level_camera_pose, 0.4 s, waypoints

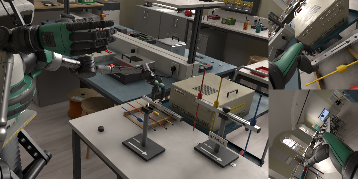R -72 140 654, 86 -15 48, 47 -10 -88, 96, tips 15 -12 123, 21 106 124, 4 106 125, -13 107 122, -28 104 102. L 190 740 1491, -1 100 0, -78 0 -62, 45, tips 15 -17 124, 24 -76 125, 6 -77 125, -10 -40 66, -21 -39 60. Base. Camera 822, 3 42 91, 100 -7 0
R482535413586485548547490412096t500500500i500500500m500500500r500500500l500500500 L548685623499600500422500438045t500500500i500500500m500500500r500500500l500500500 B500500500

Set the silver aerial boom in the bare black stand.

L547693623499600500422500438033t500495500i500507500m500508500 B500500499
